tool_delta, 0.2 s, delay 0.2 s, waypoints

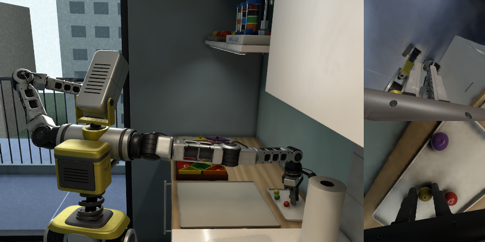R 502 670 1156, 16 99 -2, -59 8 -80, 26. L -430 477 1423, 0 100 0, 97 0 24, 14. Base. Camera 697, 1 27 96, 100 -2 0

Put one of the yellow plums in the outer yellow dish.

R500500499500500500495 L500500500501500501500 B500500500
